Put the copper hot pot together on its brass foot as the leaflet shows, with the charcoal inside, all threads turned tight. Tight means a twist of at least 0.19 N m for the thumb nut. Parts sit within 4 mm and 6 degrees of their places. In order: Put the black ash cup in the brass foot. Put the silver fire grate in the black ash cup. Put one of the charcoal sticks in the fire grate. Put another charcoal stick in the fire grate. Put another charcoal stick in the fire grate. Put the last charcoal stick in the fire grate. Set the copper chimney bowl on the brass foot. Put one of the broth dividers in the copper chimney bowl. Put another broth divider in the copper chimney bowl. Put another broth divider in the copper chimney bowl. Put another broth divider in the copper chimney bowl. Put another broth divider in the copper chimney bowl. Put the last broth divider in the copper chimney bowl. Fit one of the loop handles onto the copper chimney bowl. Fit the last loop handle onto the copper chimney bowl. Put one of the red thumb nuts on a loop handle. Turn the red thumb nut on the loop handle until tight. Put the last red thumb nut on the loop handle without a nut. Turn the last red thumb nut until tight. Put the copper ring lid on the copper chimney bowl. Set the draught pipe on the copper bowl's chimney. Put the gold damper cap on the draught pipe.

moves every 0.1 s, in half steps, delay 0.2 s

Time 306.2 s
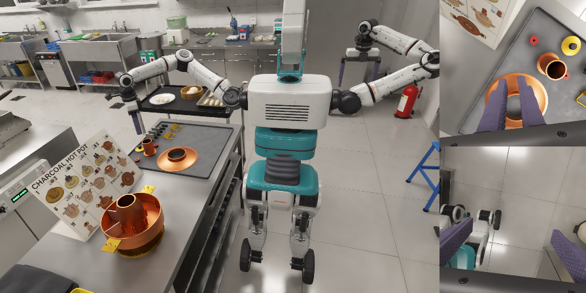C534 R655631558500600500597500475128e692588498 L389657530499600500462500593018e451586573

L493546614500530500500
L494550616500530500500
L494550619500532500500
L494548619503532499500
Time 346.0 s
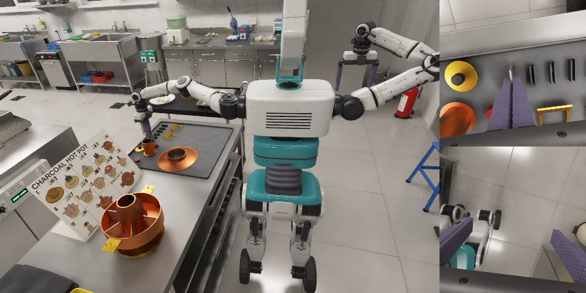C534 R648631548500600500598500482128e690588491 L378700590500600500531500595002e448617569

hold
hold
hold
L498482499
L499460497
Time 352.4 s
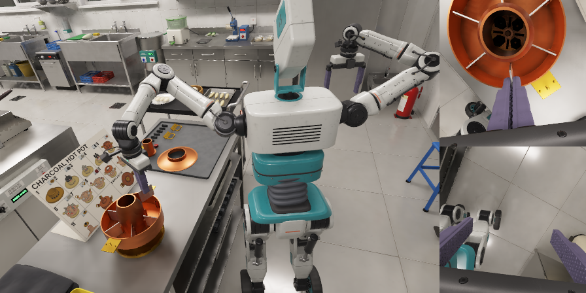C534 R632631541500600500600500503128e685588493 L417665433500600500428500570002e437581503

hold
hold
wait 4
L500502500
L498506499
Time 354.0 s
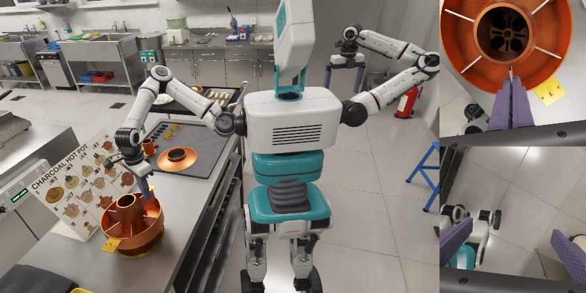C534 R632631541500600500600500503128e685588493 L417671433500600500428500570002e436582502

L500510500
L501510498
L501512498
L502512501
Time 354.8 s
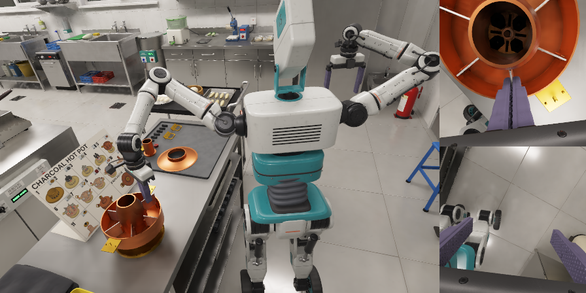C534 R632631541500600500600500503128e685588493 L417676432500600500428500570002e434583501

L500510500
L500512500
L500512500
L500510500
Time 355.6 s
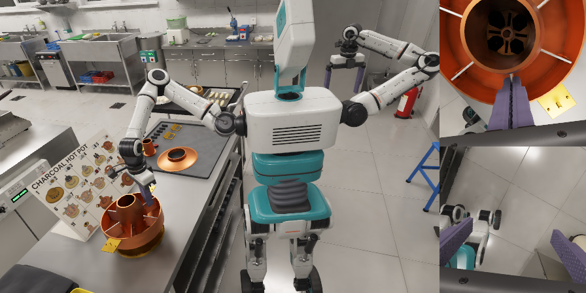C534 R632631541500600500600500503128e685588493 L417681433500600500428500570002e433584500

L500504500
L500500500
hold
hold
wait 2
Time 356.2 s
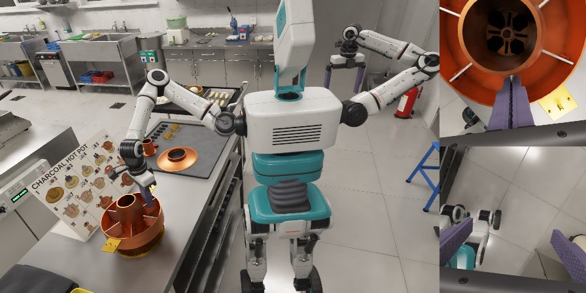C534 R632631541500600500600500503128e685588493 L417682432500600500428500570002e433585499

hold
L499500502500500500511
hold
hold
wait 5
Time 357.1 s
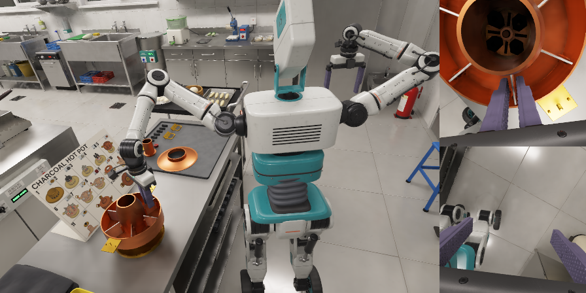C534 R632631541500600500600500503128e685588493 L417682433500600500428500570013e433585499

L500482500
L500462500
L500438500
L501424503500502500540
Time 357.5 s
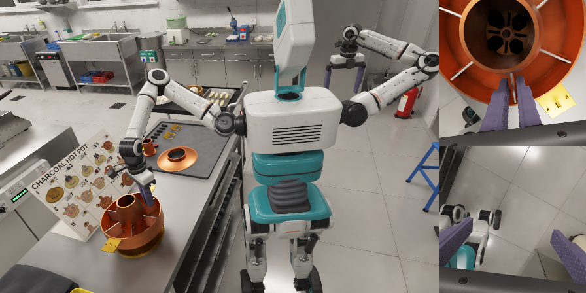C534 R631631541500600500600500503128e685588493 L417680433500600500428500570013e433584500

L500422514500504500540
L498432535499506502540
L494466570499512504540
L491504603500520507539
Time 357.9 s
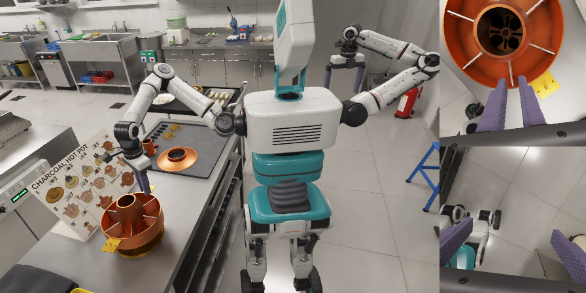C534 R632631541500600500600500503128e685588493 L416664435499600500430500571030e438581504

L490522619499522509500
L489526623497522508500
L491526624498524506500
L491526624500524507500
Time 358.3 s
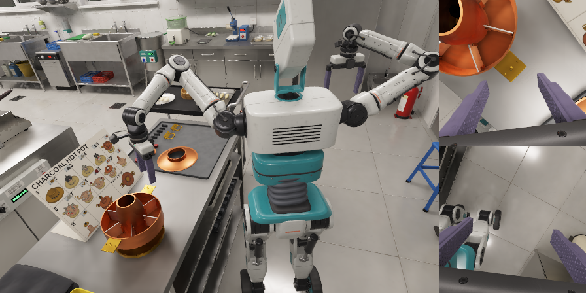C534 R632631541500600500600500503128e684588493 L415664454494600499439497579079e451579520

L489526623501524510500
L489526623499524509500
L490526626500522507500
L490526626500522507500
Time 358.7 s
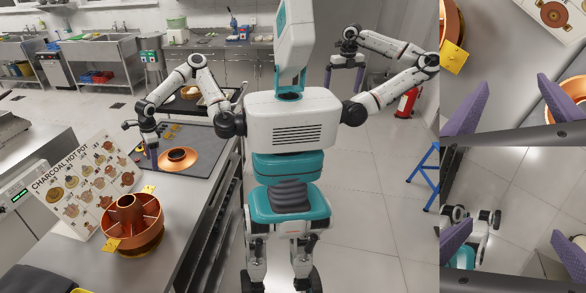C534 R632631541500600500600500503128e684588493 L412670484487599498456496590079e469583535

L490524626502524508500
L488524625501524510500
L488524625499524509500
L490526626500524507500
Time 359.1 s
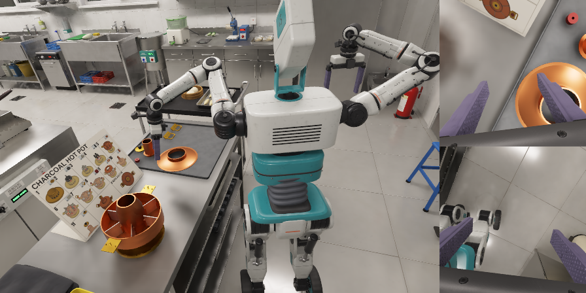C534 R632631541500600500600500503128e684588493 L409676512481598500473495596079e485590544

L490526626502524508500
L490526626501522510500e528528509
L490524626499522509500e520532509
L488524625499524509500e510538509
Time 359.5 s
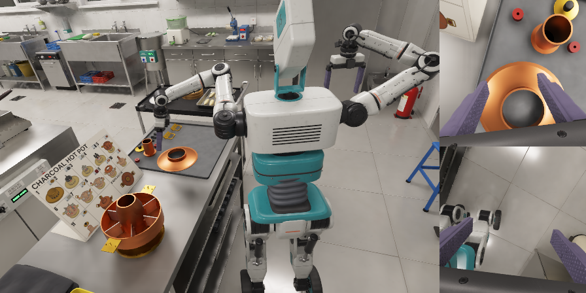C534 R632631541500600500600500503128e685588493 L407682539476597502491495599079e495599548

L488526625499524509500
L488524625501524510500
L488524625501524510500
L488524622501524510500
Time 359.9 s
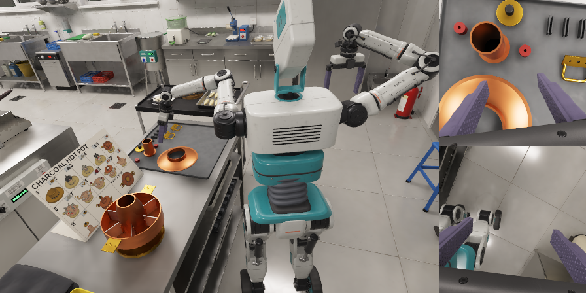C534 R632631541500600500600500503128e685588493 L405688567470595505508498600079e497607550

L489522613500522507500
L490518597500518507500
L491512571501514506500
L491506545502510504500
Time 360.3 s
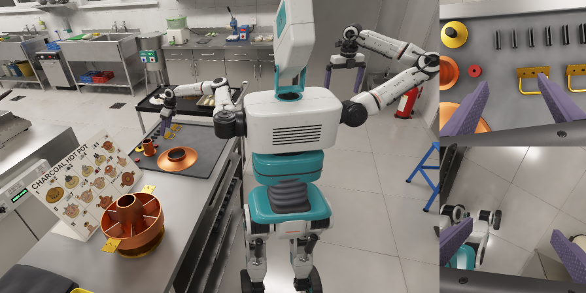C534 R632631541500600500600500503128e685588493 L403693589466594508523500597079e492617552

L493500522
hold
hold
hold
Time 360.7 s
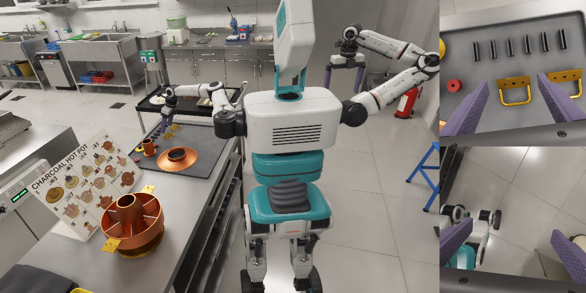C534 R632631541500600500600500503128e685588493 L402695601465593511530500595079e487621551

L497514501
L496532499
L496544499500502500500
L499546502
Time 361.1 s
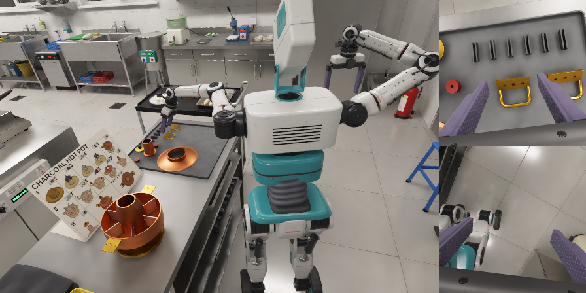C534 R632631541500600500600500503128e684588493 L401697601465593511530500595079e487622551

L500540500
L500530500
L500514500
L500504500
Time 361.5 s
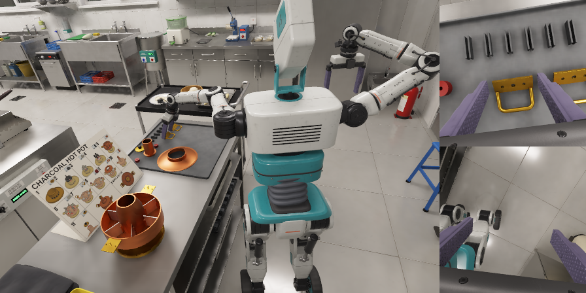C534 R632631541500600500600500503128e684588493 L401706601465593511531500595079e485627551

hold
L500500500500500500460
L498500499500500500460
L500500500500500500460
L500500500
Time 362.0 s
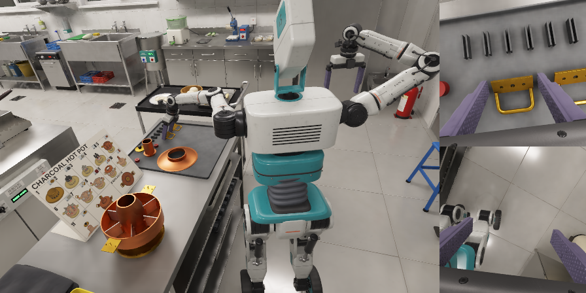C534 R632631541500600500600500503128e685588493 L401707601465593512531500595079e485628551

L500500500500500500460
L500500500500500500490
L500500500500500500490
L500500500500500500490
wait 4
L500482500
L499462497
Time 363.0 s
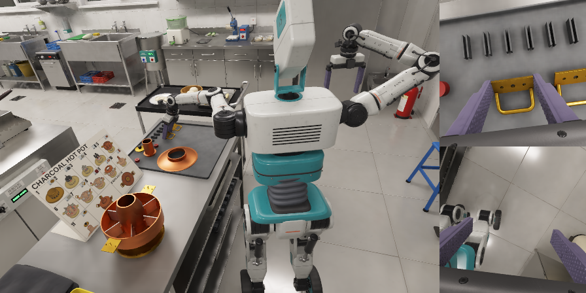C534 R632631541500600500600500503128e684588493 L401707601465593512531500595066e485628551

L501442488500498500500
L502434472501492498500
L505446436504482491500
L507464401507470486500e526440498
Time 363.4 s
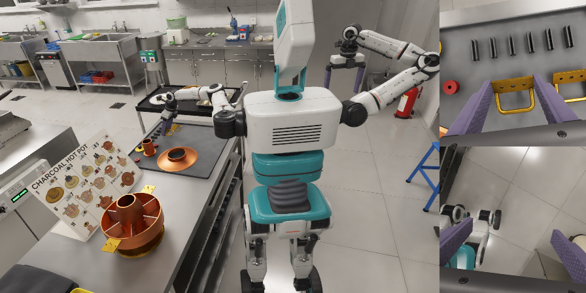C534 R631631541500600500600500503128e684588493 L401698599465593512530499595066e487624551

L509478383508464484500
L510482379508464481500
L509482376506464480500
L507482375508462481500
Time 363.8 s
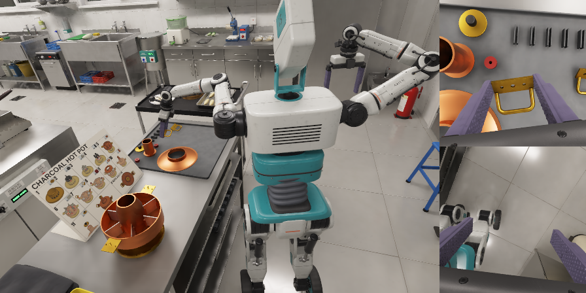C534 R632631541500600500600500503128e684588493 L403690577471595511508491599066e493611551

L507482375508462481500
L506482376508462481500
L508480377507464483500
L508480377507464483500
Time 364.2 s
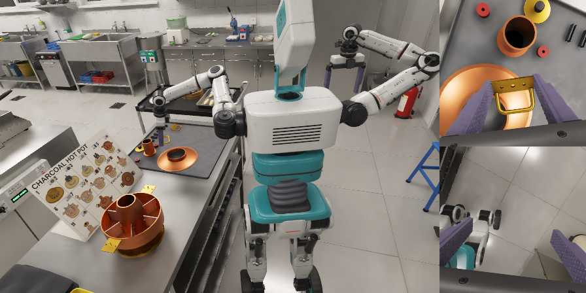C534 R632631541500600500600500503128e685588493 L405686551482598511479485597066e490601549

L506480376508464481500
L506482376508462481500
L508482377507462483500e426464460
L508480377507464483500e420468454
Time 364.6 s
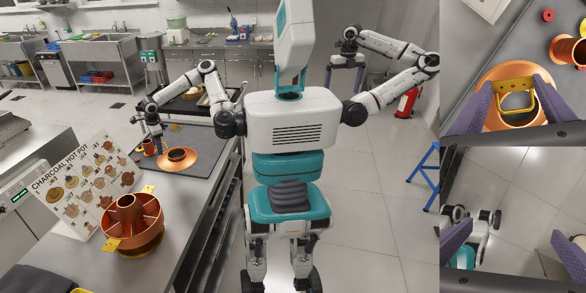C534 R632631541500600500600500503128e685588493 L407682524491599515452483586066e480593544

L507480379508464481500
L507480379508464481500
L507480379508464484500
L507480379508464484500
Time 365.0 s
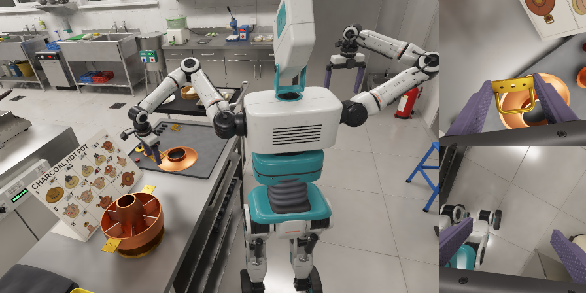C534 R632631541500600500600500503128e685588493 L409678497500598520428486568066e462586534

L506480381507464483500
L506480384507464483500
L506482395508468484500
L504486408506472487500
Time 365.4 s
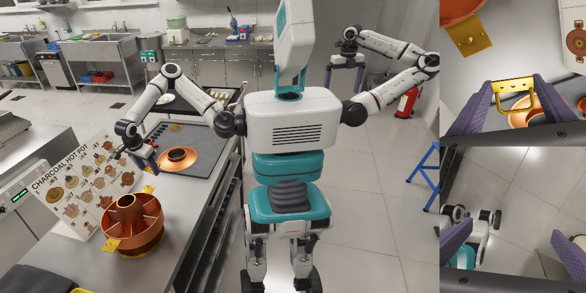C534 R632631541500600500600500503128e685588493 L411673471506596527411493544066e443585518

L503490432504480491500
L503492456502488494500
L502496479
L499498494500498500500
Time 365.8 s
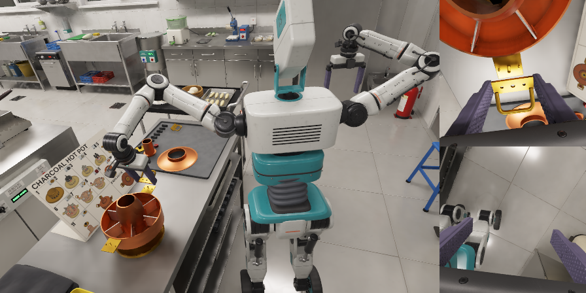C534 R631631541500600500600500503128e685588493 L412670453509594533404499527066e431590501

hold
hold
L500508500
L499516497
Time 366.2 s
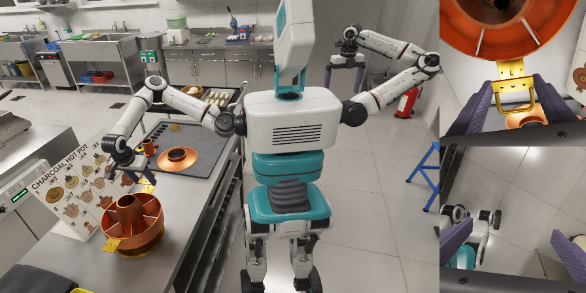C534 R632631541500600500600500503128e685588493 L412670452508594534403500525066e429591499

L498518496
L498514499
L500508500
hold
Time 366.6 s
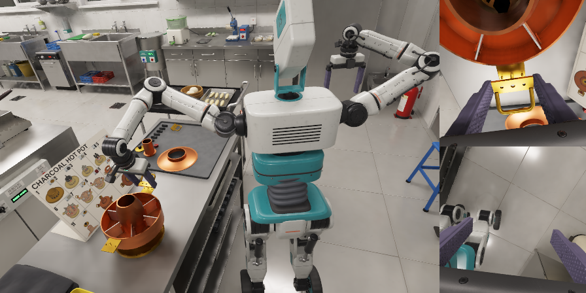C534 R631631541500600500600500503128e685588493 L411673451509594534403500525066e429591498

hold
L500500500
L500504500
L500508500
L500510500
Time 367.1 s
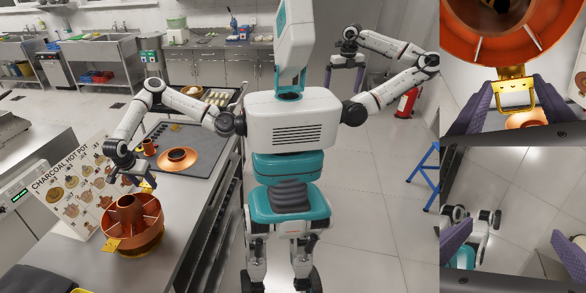C534 R632631541500600500600500503128e685588493 L411674451508594534403500525066e429592498

L500510500
L500510500
L500512500
L501512498
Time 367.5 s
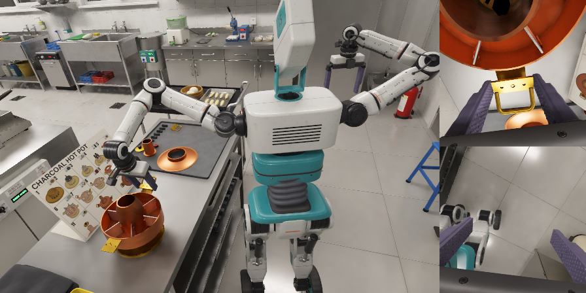C534 R632631541500600500600500503128e685588493 L411676451508594534403500525066e428592497

L501510498
L500506500
L500502500
hold
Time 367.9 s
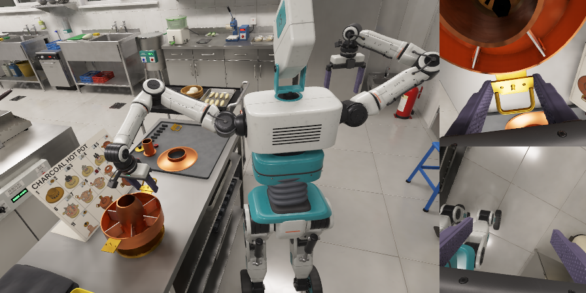C534 R632631541500600500600500503128e685588493 L412679451509594534403500525066e428593497

hold
L500502500500500500511
hold
hold
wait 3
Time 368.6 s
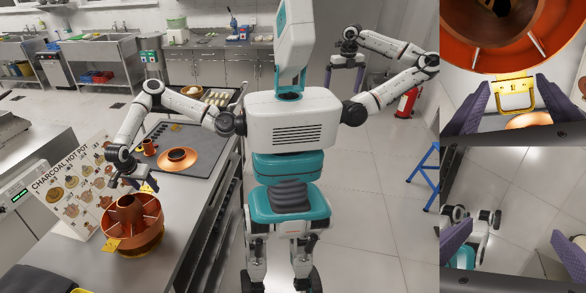C534 R632631541500600500600500503128e685588493 L412679451509594534403500525075e428593497

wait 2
L500480500
L499458502500500500497
L500440507500502500500
L501432520501508498500
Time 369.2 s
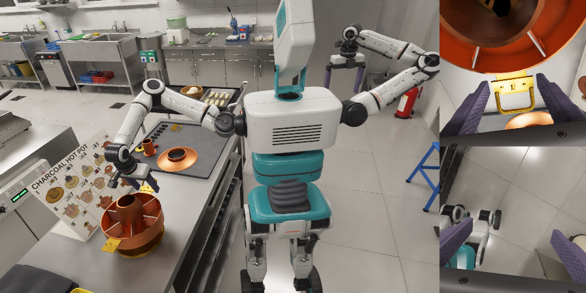C534 R631631541500600500600500503128e685588493 L412677451509594534403500525077e428592497

L501448537501530498500
L503474553501556498500
L503492567501568498500
L502498576500572500500
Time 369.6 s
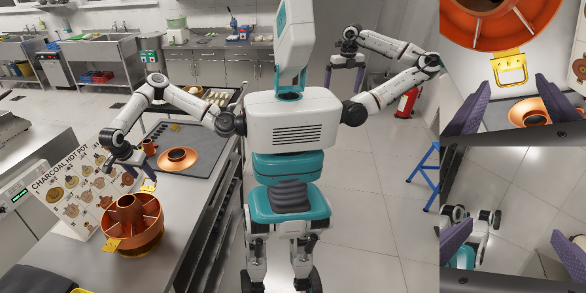C534 R632631541500600500600500503128e685588493 L412665456512594533406500535074e432588502

L502500576500572500500
L502500576501572498500
L500502575503572499500
L497504575502572501500
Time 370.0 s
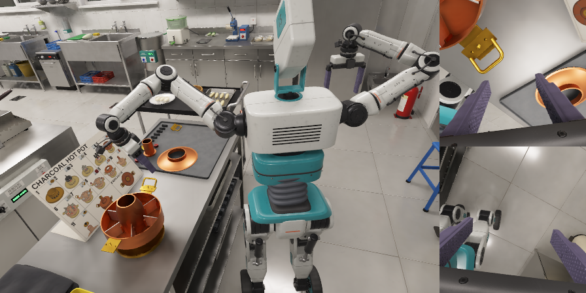C534 R632631541500600500600500503128e685588493 L412664471528594522437501578074e440585513

L497508575500572500500
L497510575500572500500
L496512574501572498500
L495514576501570498500
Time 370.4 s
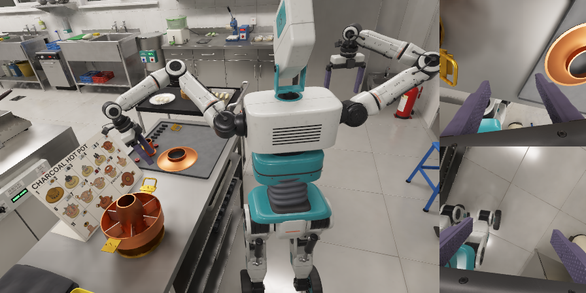C534 R632631541500600500600500503128e685588493 L412665488536593504488501599074e450584523

L495518576502570501500
L493520575502572501500
L492522577500572500500
L491522578500572500500
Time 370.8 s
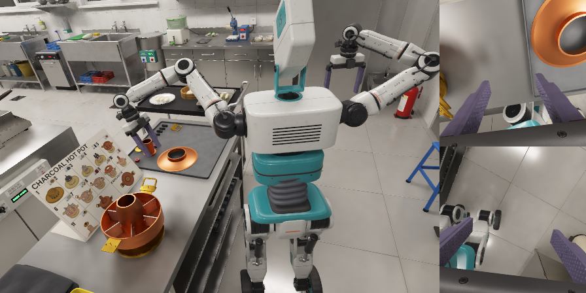C534 R631631541500600500600500503128e685588493 L410668504533593485541500591074e459586532

L489522577500570500500
L489522577501570498500
L490522580503572499500
L490522580502572501500
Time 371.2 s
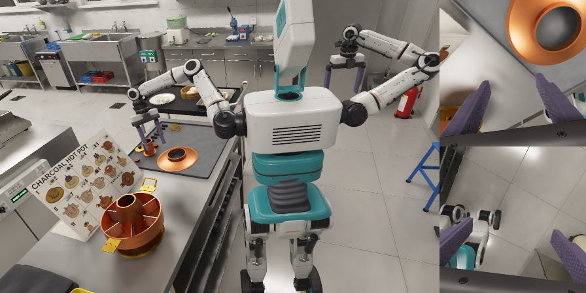C534 R632631541500600500600500503128e685588493 L408673521520593469583501556074e467590538

L488522581500572500500
L488522581500572500500
L487524583502572501500
L489522584502572501500
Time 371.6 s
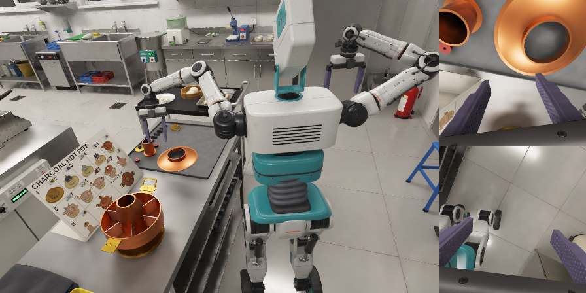C534 R632631541500600500600500503128e685588493 L405678538501593463600500504074e473594543

L488522586500572500500
L490522587500572500500
L490524587502572501500
L491522588502572501500e501504503
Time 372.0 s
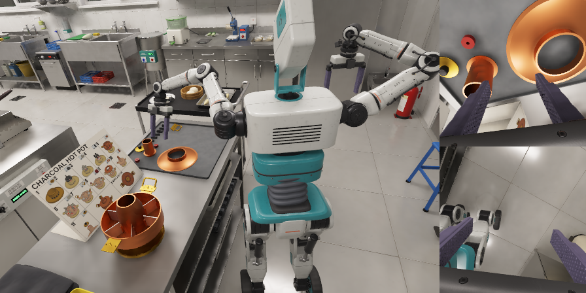C534 R632631541500600500600500503128e685588493 L403683557482593467587500450074e478597546

L493522589500572500500
L492522591503572499500e498514503
L493522589503572499500e498520506
L494522588502570501500e494524506
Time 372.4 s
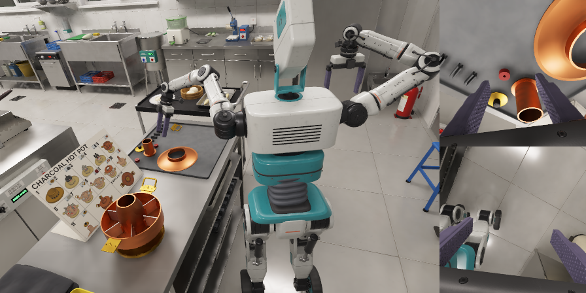C534 R632631541500600500600500503128e685588493 L401688576467593481548499412074e479599546

L496520582500566500500e483526503
L495518572500558500500
L497514554502542501500
L499508533502528501500
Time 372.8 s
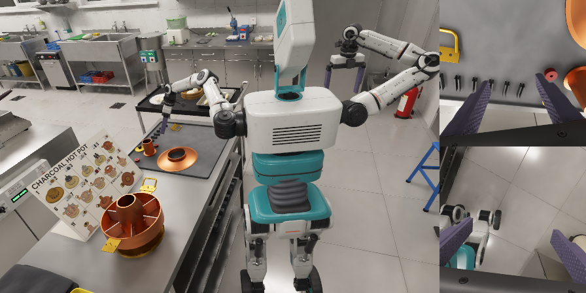C534 R632631541500600500600500503128e685588493 L399692595463593500498499400074e477605548

L500502517
hold
hold
L500500500500502500500
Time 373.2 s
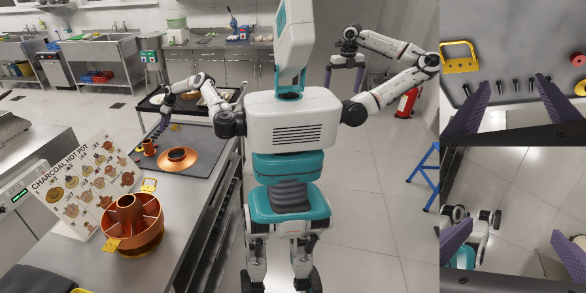C534 R632631541500600500600500503128e685588493 L399694603464593509475500403074e474607547

hold
hold
B501500499
B509500491
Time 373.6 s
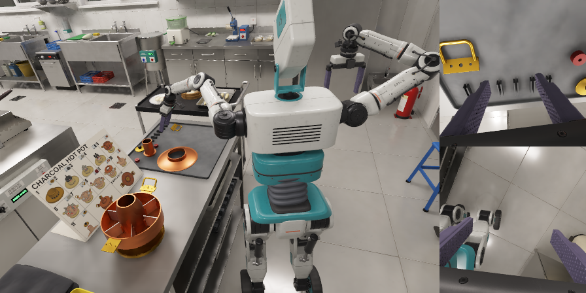C534 R632631541500600500600500503128e685588493 L399694603464593509474500403074e474607547

B520500479
L503502507 B527499472
B523499477
L499500497
